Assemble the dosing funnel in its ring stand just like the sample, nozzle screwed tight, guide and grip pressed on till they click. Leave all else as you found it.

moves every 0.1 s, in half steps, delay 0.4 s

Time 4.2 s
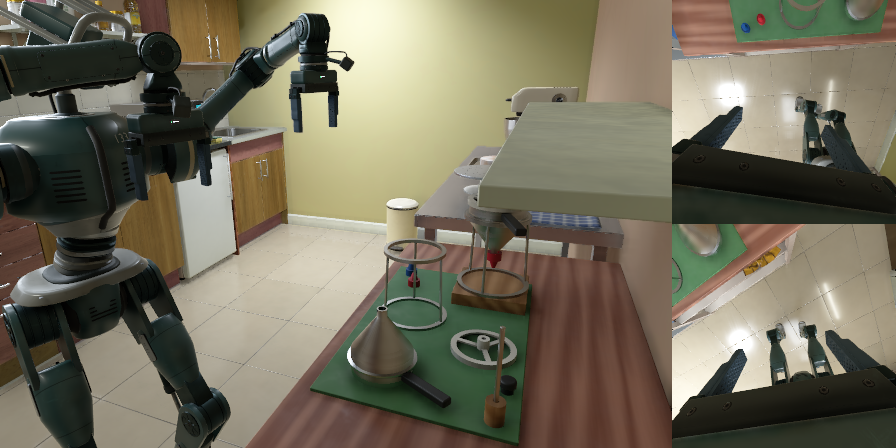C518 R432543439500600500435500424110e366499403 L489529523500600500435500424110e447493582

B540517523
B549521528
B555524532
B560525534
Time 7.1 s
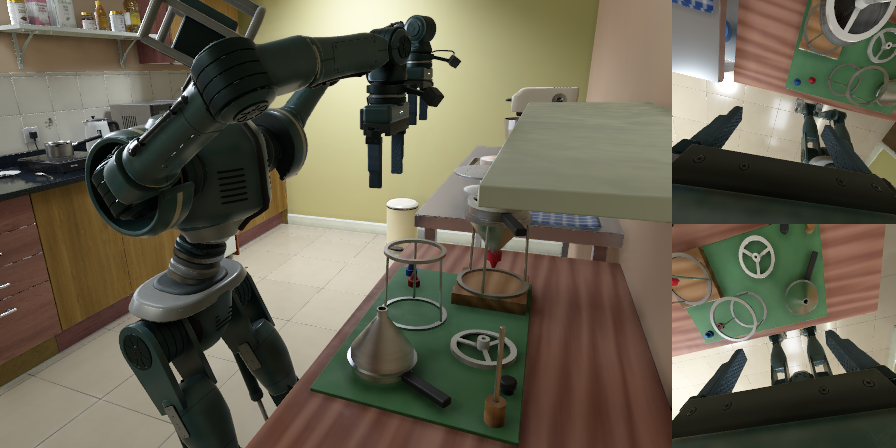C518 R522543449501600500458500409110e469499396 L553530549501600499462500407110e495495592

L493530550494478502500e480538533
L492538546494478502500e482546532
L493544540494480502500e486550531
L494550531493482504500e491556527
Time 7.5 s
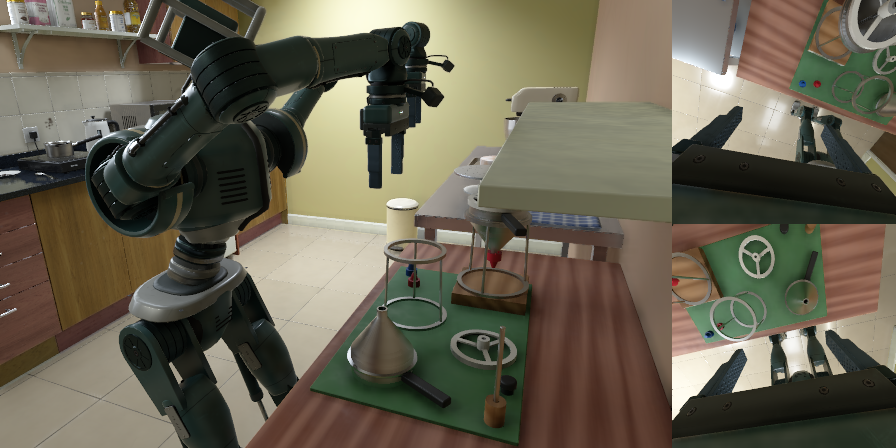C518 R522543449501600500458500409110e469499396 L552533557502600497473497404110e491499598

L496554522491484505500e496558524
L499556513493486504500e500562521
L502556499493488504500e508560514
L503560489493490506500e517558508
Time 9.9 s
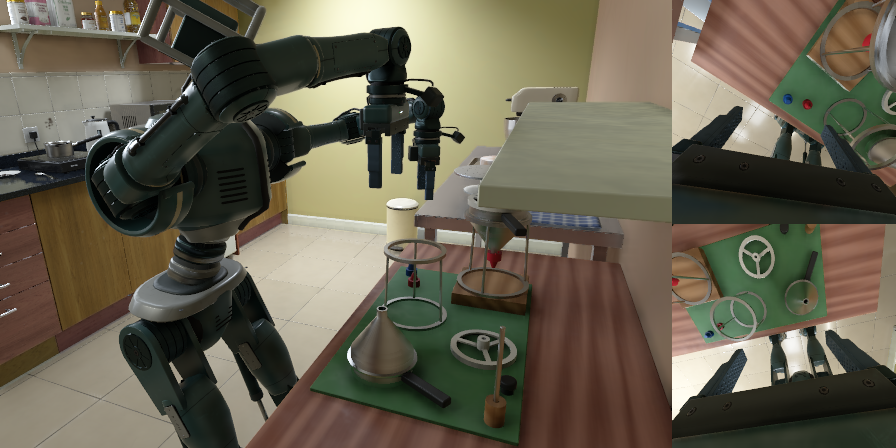C518 R522543449501600500459500409110e469499396 L557574538499600498498498400110e513537597

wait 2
R498526486500510500460 L493522483500494500460
R496554470500522500460 L486546466502488499460
R493578454500532500460 L478566450502482499460
R492590448500536500460 L475578443500480500460
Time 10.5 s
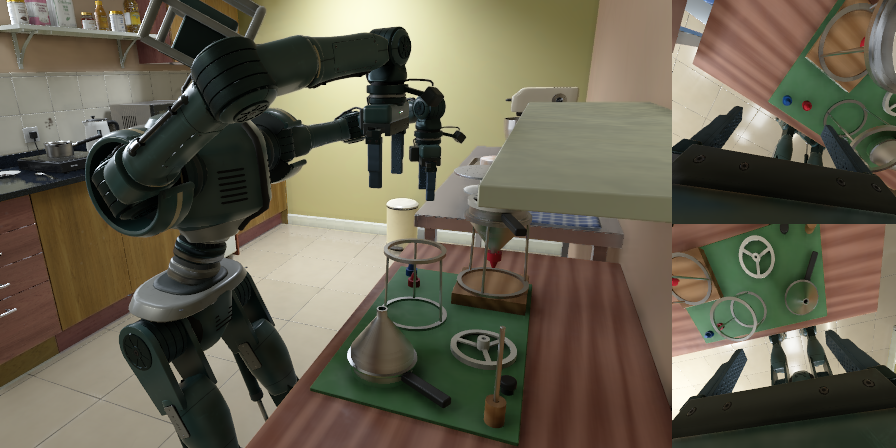C518 R522543449501600500458500409110e469499396 L558574537500600500497500400110e514536596

R491598446501538502460e483534455 L473586441500478500500
R492600448501538502468e482534459 L475590443500478500500
R491602455500534500500e488538466 L479592450499482498500
R493602462500528500500e494540473 L483592461499486498500
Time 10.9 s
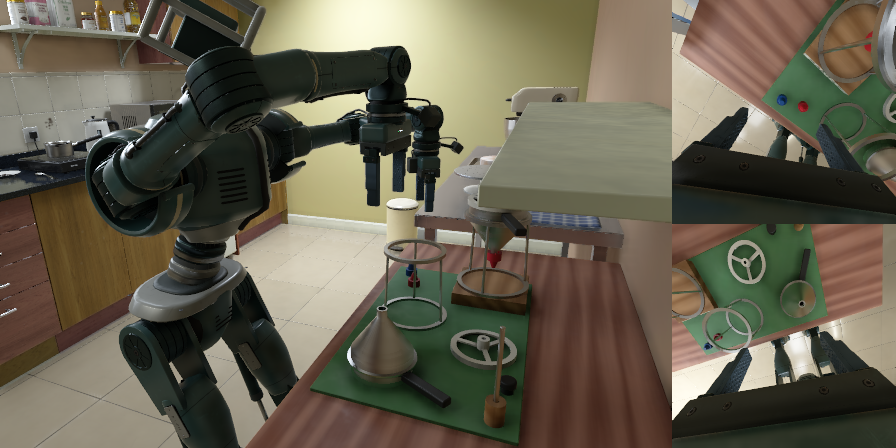C518 R521552443501600500446500416091e468502390 L555582531500600500504500400091e516538594

R496588478500518500500 L490578478500492500500
R498566492 L496560493
R500534500 L500532500
R500512500 L501512502
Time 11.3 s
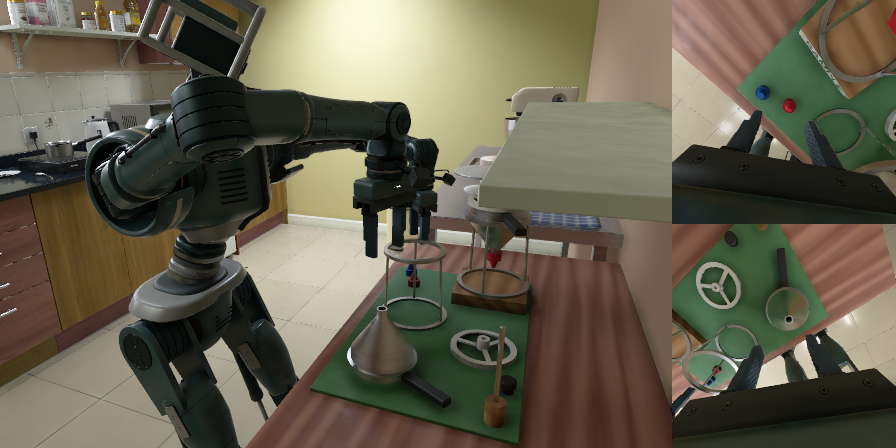C518 R520573433500600500426500433055e465510382 L550601519500600501519500402060e521543589

hold
hold
R501520502 L499520498
R499542502 L498544499e505504495
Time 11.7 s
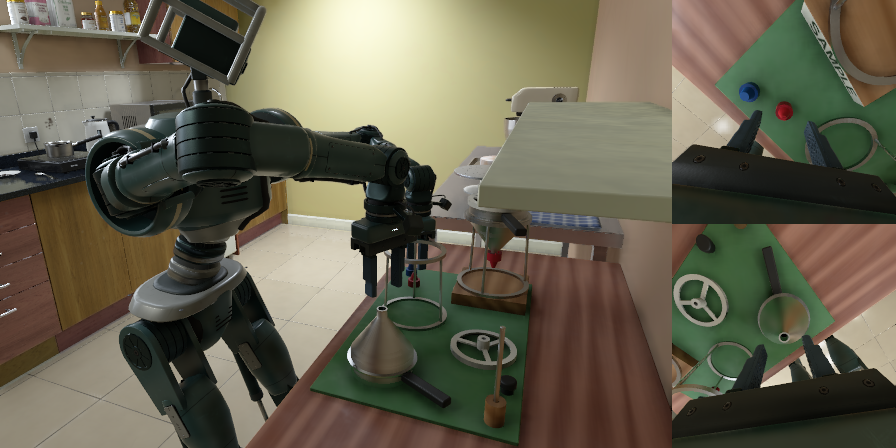C518 R519588430500600500421500439050e465516379 L548614516500600501523501403060e523547586

R498552501 L498556499e504512493
R498548501500498500500 L499550498e504512493
R498538501 L498540499e502516493
R499530502 L499530498499500498500e501508498
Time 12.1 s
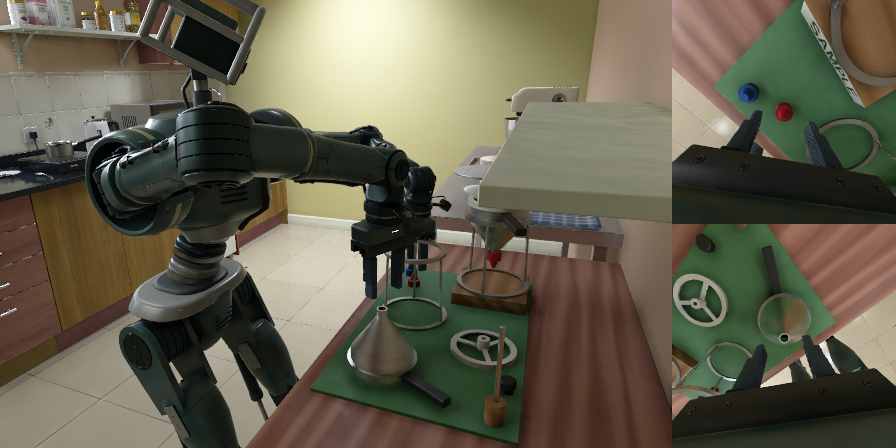C518 R519589430500600500421500439050e466517379 L548616516500600500523500403060e523547586

R500514500 L500516500e500504500
hold
hold
R500498500500500500462 L500498500500500500465
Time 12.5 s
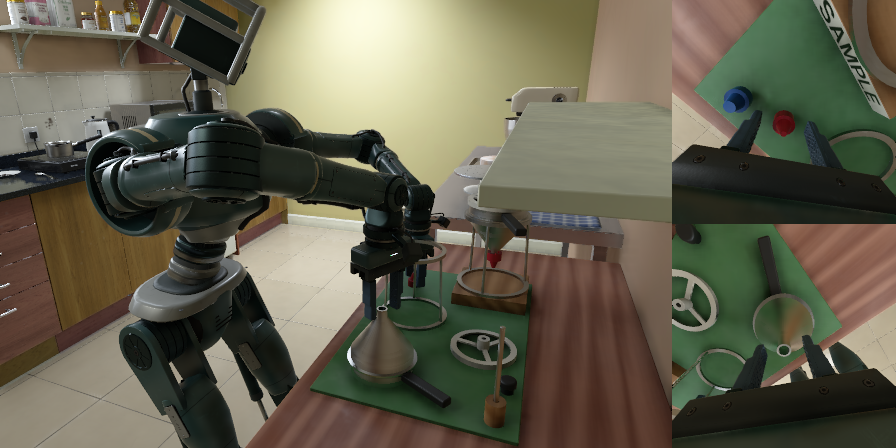C518 R519599430500600500421500438050e468522379 L548626516500600500523500403060e524550584

hold
hold
hold
hold
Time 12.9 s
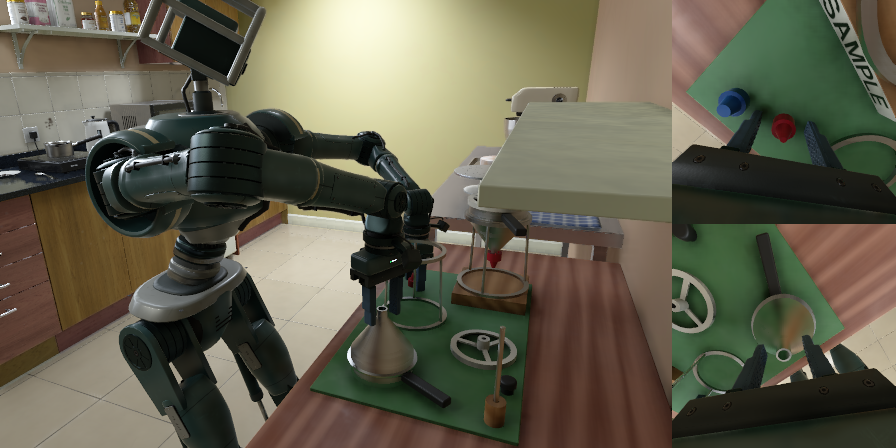C518 R519601430500600500421500438050e468523380 L548628516501600500523500403060e524550584

hold
L500502500500500500493
hold
L500500500
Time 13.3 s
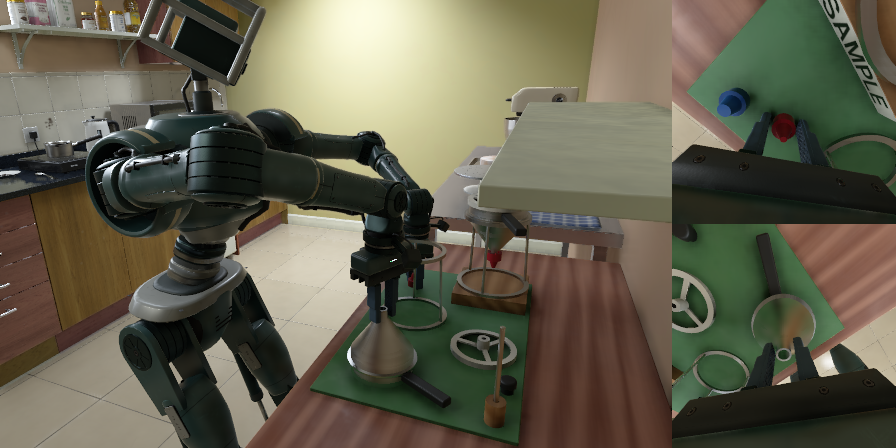C518 R519601430500600500421500438022e468523380 L548628516501600500523500403032e524550584

R500504500500500500490
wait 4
R500500500 L502476499500496500500
R500496500 L500450500500494500500
R500490500 L500432500500492500500
R500486500500506500500 L498428499500492500500
R500490500500536500500 L499426498501490502500
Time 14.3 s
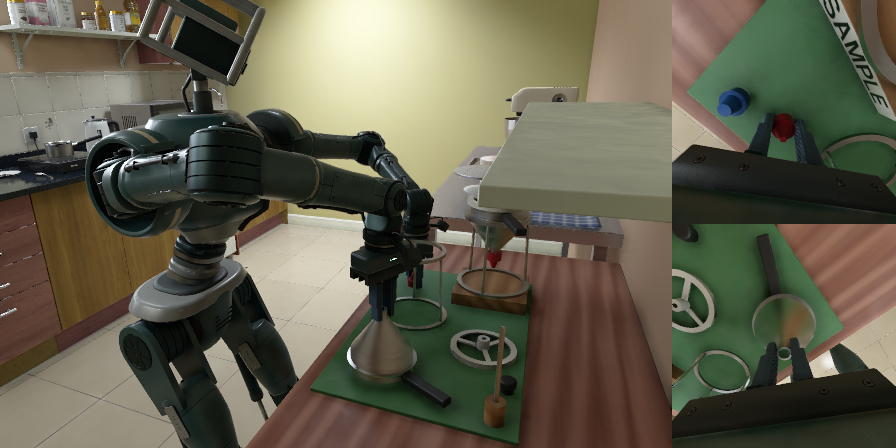C518 R519600430500600500421500438018e468523379 L548628516501600500523500403029e524550584

R500496500498570501500e502486506 L499426498501490502500
R502498499498586501500 L497428497500490500500
R502498501499588498500 L496430493500490500500
R500498500499590498500 L496430485500488500500
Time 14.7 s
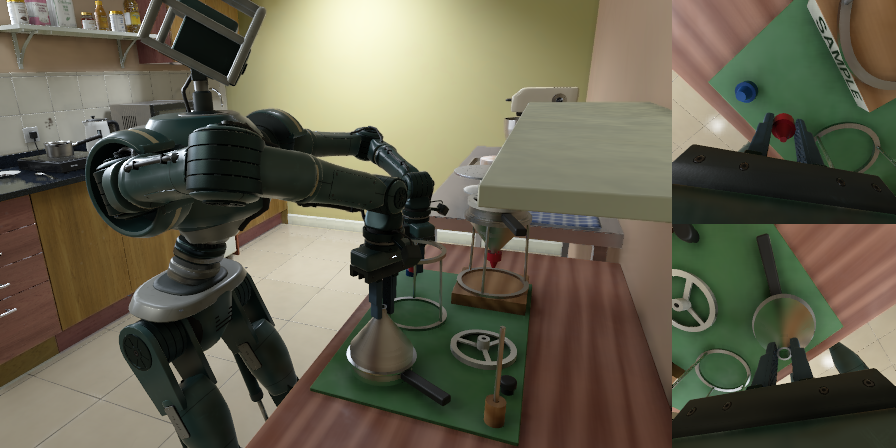C518 R519599430500600500420500439018e467522379 L548616516501600500528500404029e523547586

R498498501500584500500e500484506 L493432475500488500500
R500504500500552500500 L488438464500488500500
R500510500500520500500e501496502 L485446456500486500500e524478466
R500512500e504506501 L483456447500484500500e527478457
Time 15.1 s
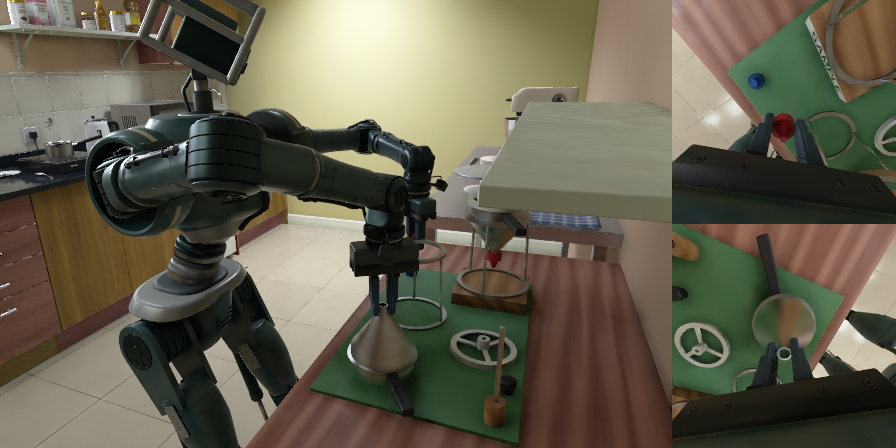C518 R519599430500600500400500491018e468520380 L547600515501600500535500406029e523543587

R500512500500500500526 L481464441498486501500
L478474436498486501500
L477484434500486500500
L478492429500488500500
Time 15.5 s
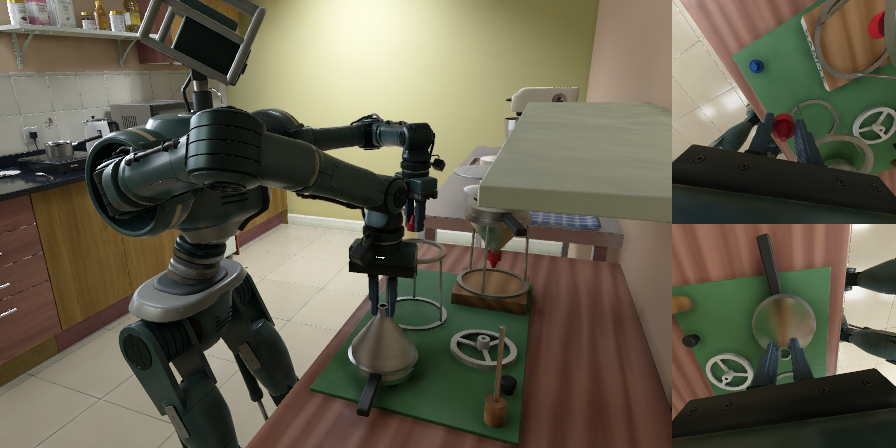C518 R519599430500600500405500531018e468518381 L545587508501600500544500410029e527539581

R499498496500500500518 L478496429500488500500
R495482489504500499500 L478500429500488500500
R492468479510500497500 L476500432500488500500e517490437
R490472472521500492500 L476500430498488501500
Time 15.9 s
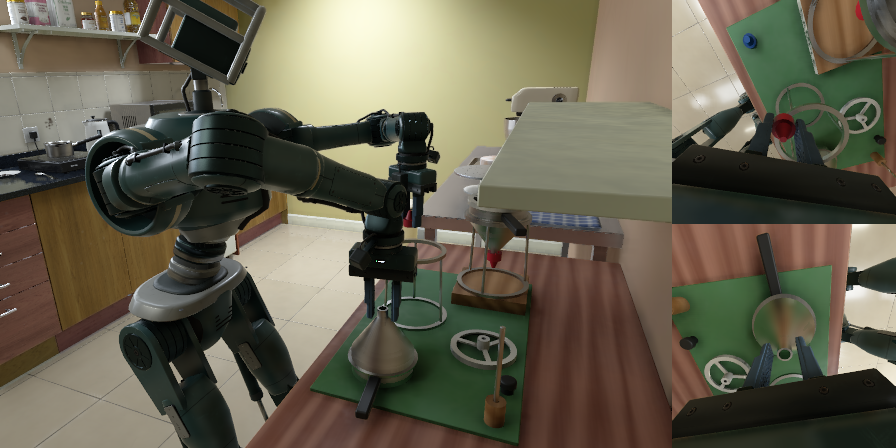C518 R519601430500600500405500531037e468519381 L541581495501600500553500415029e533536570

R489486468530500489500 L476498430498488501500
R489496470534502488500 L476500430500488500500
R490502474535500490500 L478502429500490500500
R490506474535500490500 L478502431500490500500
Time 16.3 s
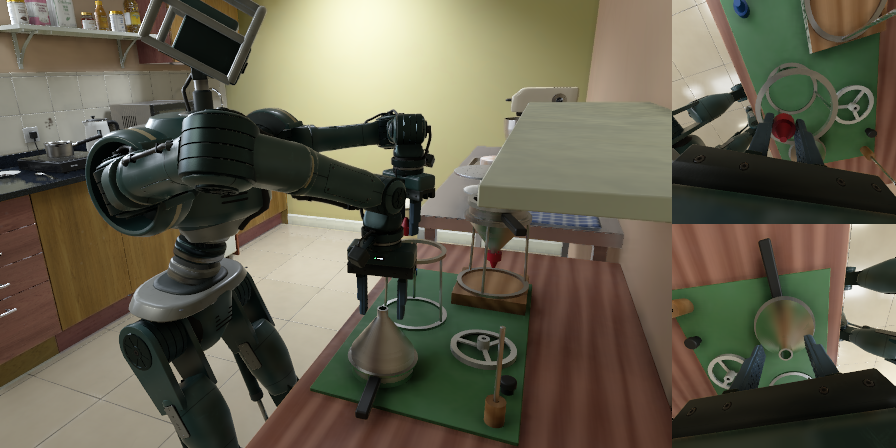C518 R518598428501600503405500531055e465518378 L536581481500600501561500420029e538535555

R490508474536500488500 L476500432500488500500
R490510474536502488500 L476500432500488500500
R490512472534502488500 L476500430498488499500
R490518472534500488500 L478502429498488499500e488490435
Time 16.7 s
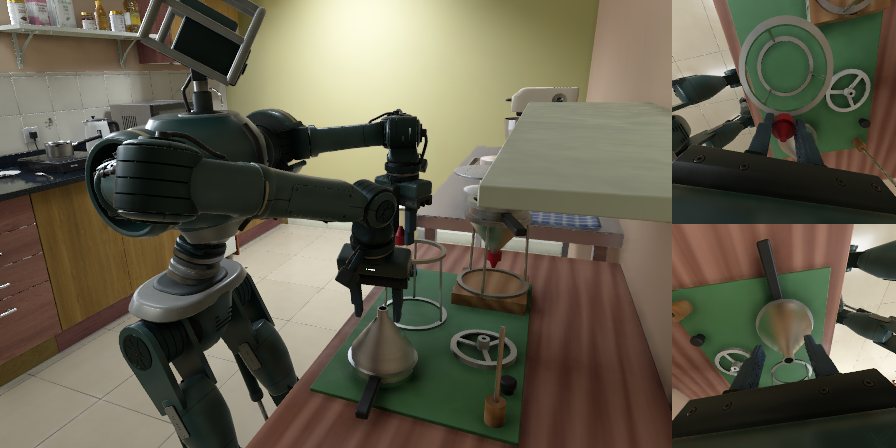C518 R516596422509596526405500531055e451525366 L531581466500600500567500426029e540534540

R488524472534500488500 L478502429500488500500
R489532470534500488500 L478504431500490500500
R489540470534500488500 L477510434500492500500
R489554468534500488500 L479514440498492501500
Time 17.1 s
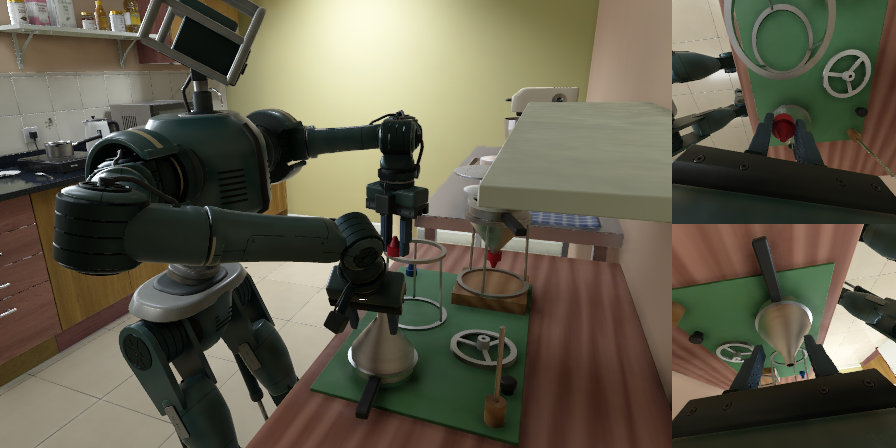C518 R514598416517585549405500532055e437535359 L526581451500600500573500432029e539533525

R489562468534500488500e485550504 L484514451498494501500
R490556474528500490500 L490508472
R493542483519500493500
R496522493509500495500 L500500500
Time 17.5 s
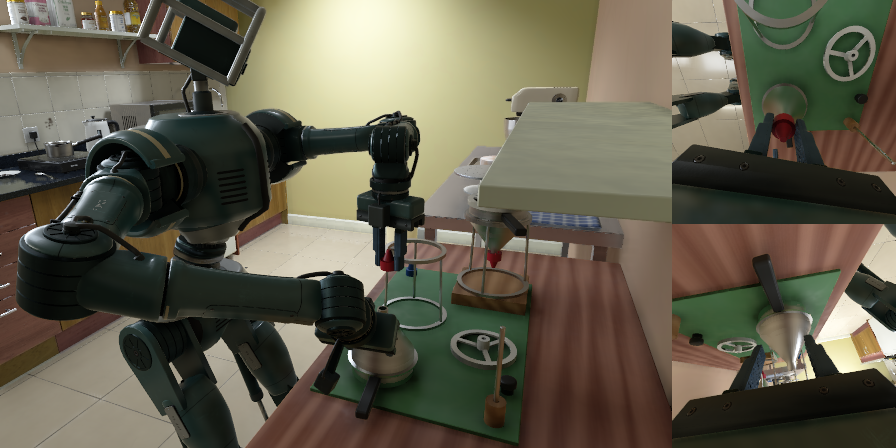C518 R512604410523569569405500532055e428545357 L521582437500600501578500438029e535533510

R499508496
hold
hold
R503518503501498502500
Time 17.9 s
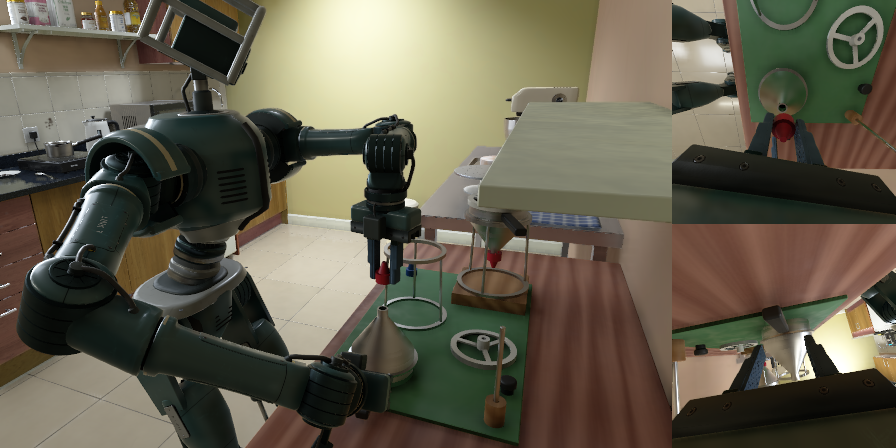C518 R510615404527551581405500532055e427555359 L519584430500600500580500440029e532533504

R507534509501496502500
R509536518
R512526526
R510518526
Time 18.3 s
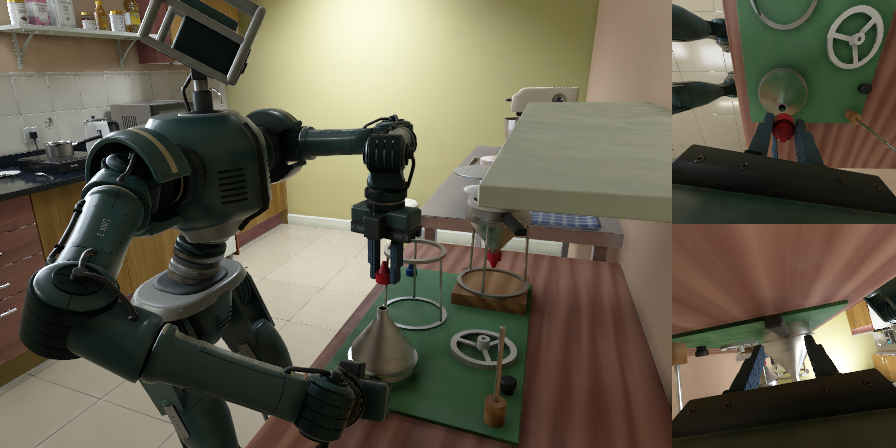C518 R510616404528550582405500532055e427556359 L519584430500600500580500440029e532534504

R506512521
R503508512
hold
hold
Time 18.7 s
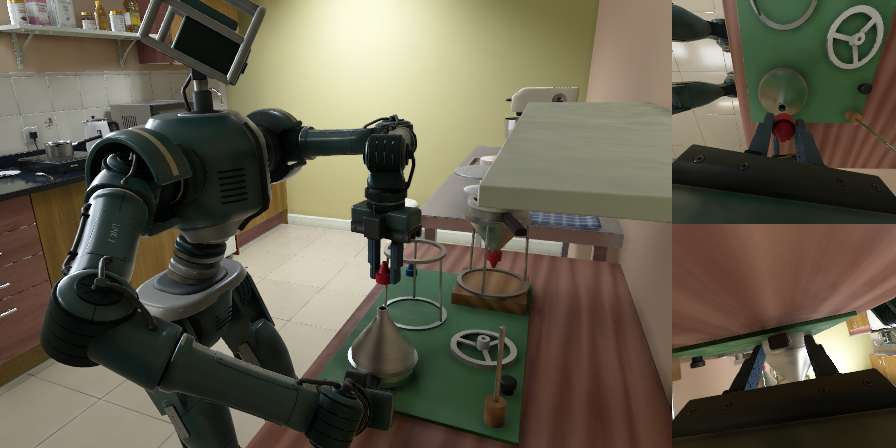C518 R512623407526550583405500530055e431560360 L519584430500600500580500440029e532534504

R500500500500500500460
R500498500500500500460
R500498500500500500460
R500500500500500500460
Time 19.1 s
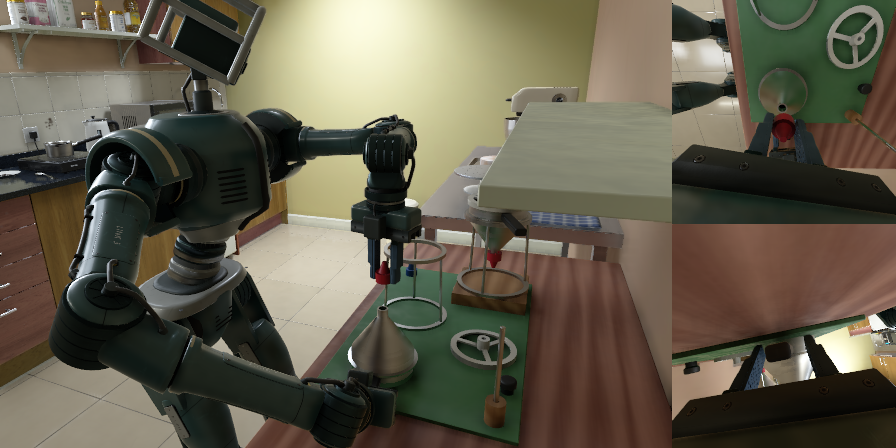C518 R513625410526550583405500530055e432561361 L519584430500600500580500440029e532534504

R500500500500500500464
hold
R500500500
hold
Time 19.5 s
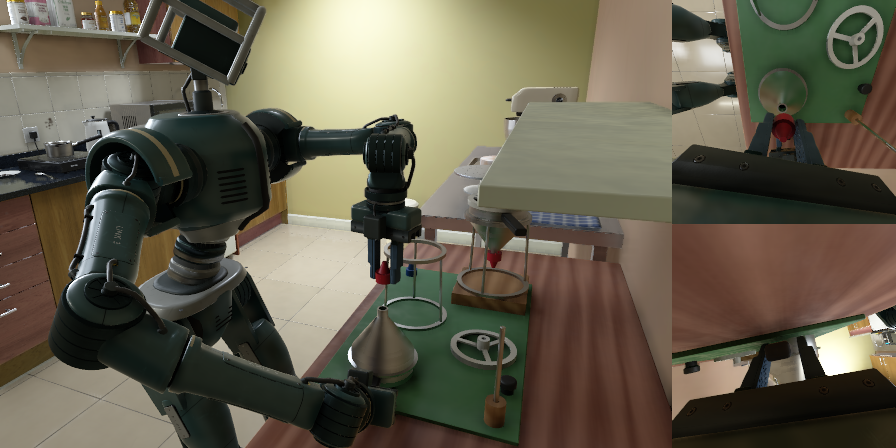C518 R513625410526550583405500530032e432561361 L519584430500600500580500440029e532534504

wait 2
L499510498510500491500
L498520499520500484500
L495524497526500480500
L495524497526500480500
L495526497526500480500
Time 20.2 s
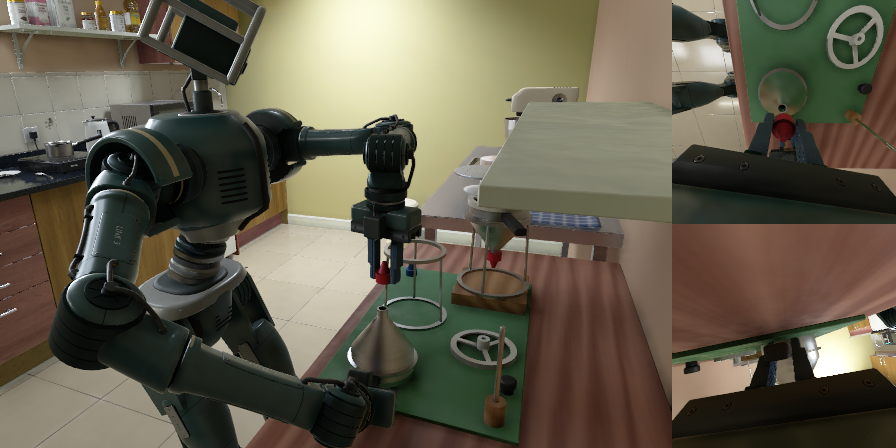C518 R513625410526550582405500530021e432561361 L519584430500600500580500440029e532534504

L497526497524500483500
L498530499519500486500
L498532501512500490500
L500526500
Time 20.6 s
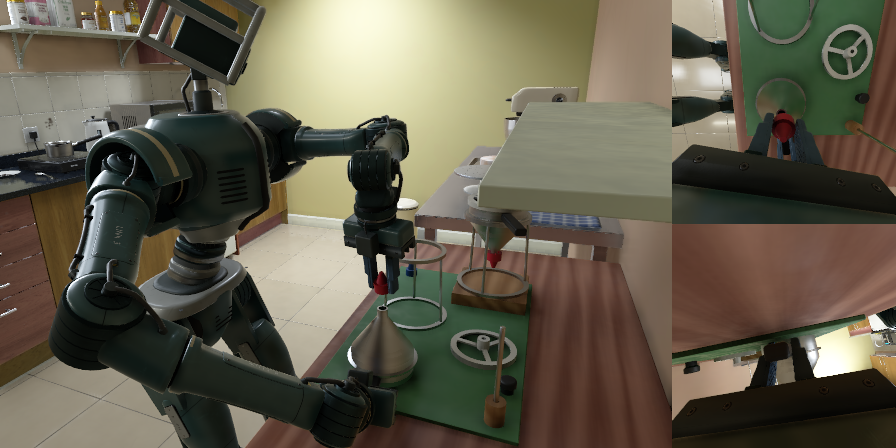C518 R513625410526550583405500530021e432561361 L518588430512598516580500440029e527533495

L500516500
L504506505
L507502509495500504500
L506502507486500510500
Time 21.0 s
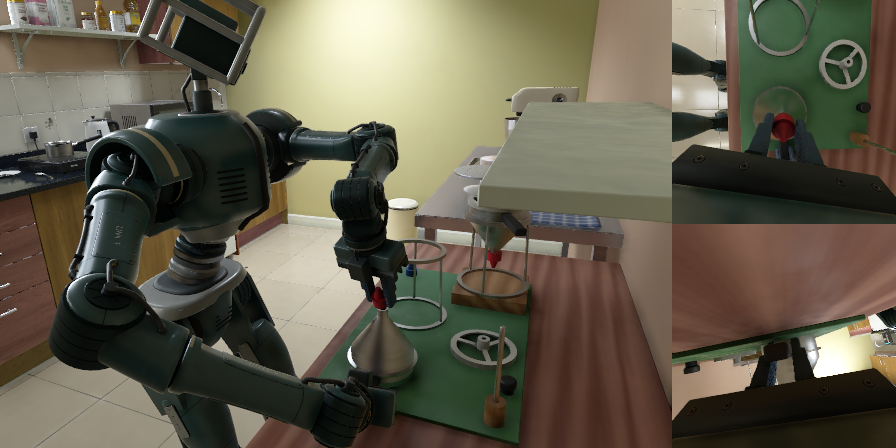C518 R513625410526550583405500530021e432561361 L518595429522593529580500440029e521535487

L503504503478500517500e533498545
Re500498500 L503504503474500520500
L503502503474500520500e536512554
L502504501474500520500
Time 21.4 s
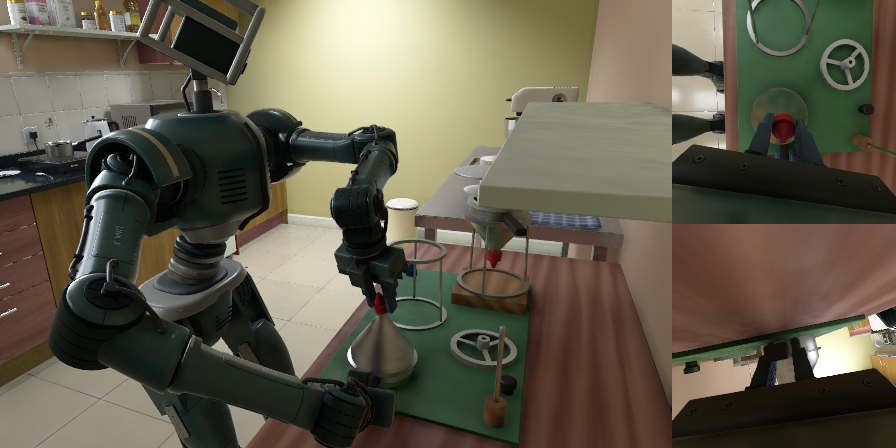C518 R513625410526550583405500530021e432561361 L518597430522593528580499440029e522536488

L502508501476500517500
L502506499484500511500
L499508498
L499506496
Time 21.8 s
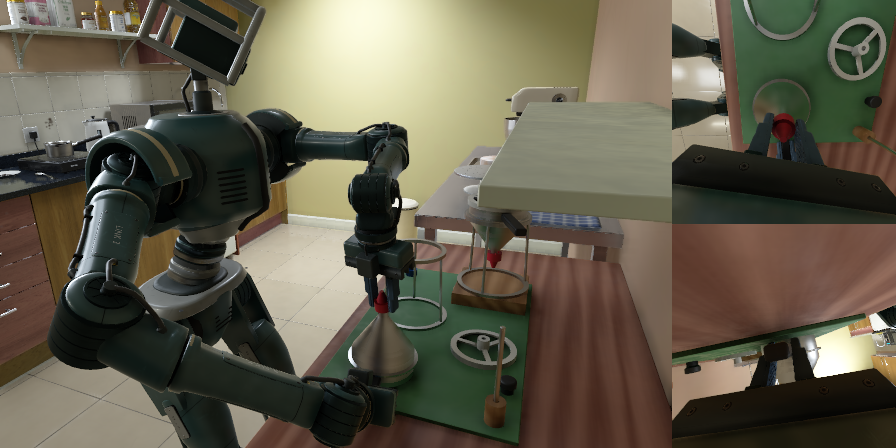C518 R513624410526551582405500531021e432560361 L519597431509599511580499440029e529537498

hold
hold
L502502499500520500500
L502504499500558500500
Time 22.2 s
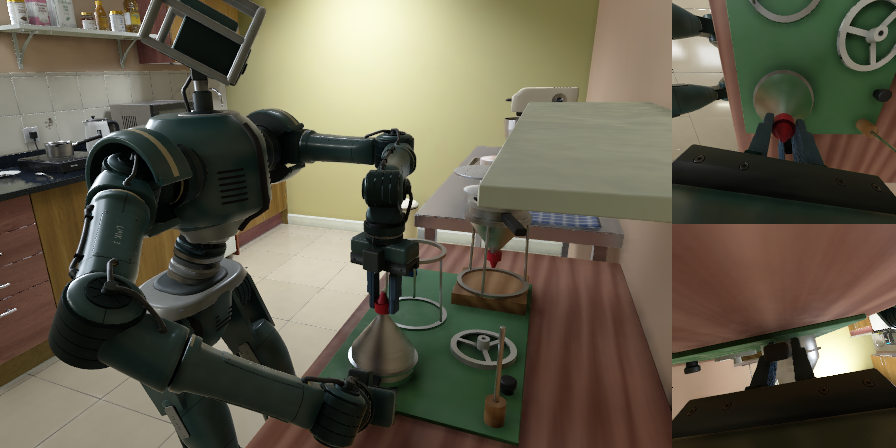C518 R513625410527550582405500531021e432561361 L518599430500600500580500440029e533541505

L500504500500586500500
L500504500500598500500
L500504500500600500500
L500504500500600500500
